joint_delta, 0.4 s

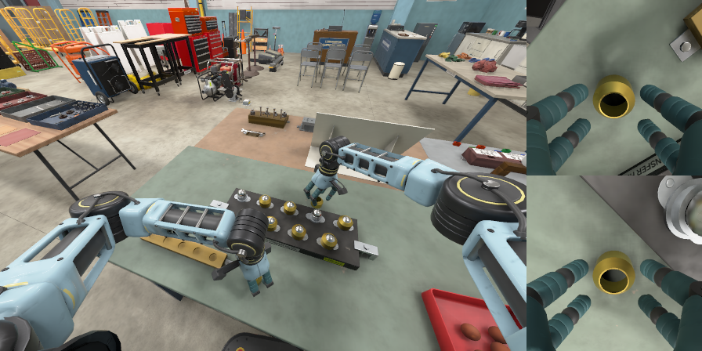R joints 89 18 -107 57 -81 75 94, 592 -141 896, 0 0 -100, -54 84 0, 44, tips 19 -30 131, 19 30 131, -19 31 131, -19 -31 131. L joints 65 34 -87 130 -113 95 131, 295 60 897, 0 0 -100, 80 60 0, 45, tips 18 30 131, 19 -30 131, -19 -31 131, -19 31 131. Torso joints 715. Base. Camera 136 11 1420, 72 10 -69, 14 -99 0

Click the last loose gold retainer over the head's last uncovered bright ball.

R470486494472492475490486t500508500i500493500m500494500r500506500 L476500471478456472488486t500492500i500507500m500507500r500493500 B500500500
